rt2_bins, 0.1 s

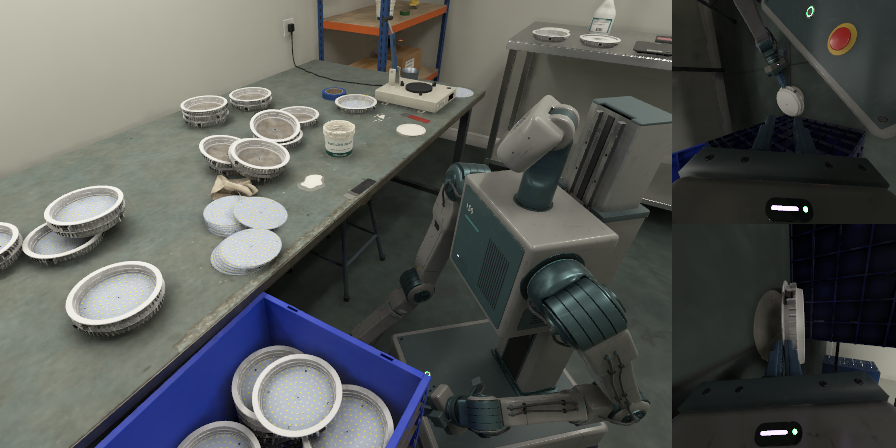R 494 -134 59, 55 73 -41, 25 33 91, 3. L 287 120 390, 41 -58 -71, -41 58 -71, 26. Camera 607 657 1412, -15 -79 -59, -98 19 -1

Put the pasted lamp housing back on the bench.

0 128 128 133 128 127 129 255 128 128 128 128 128 128 194
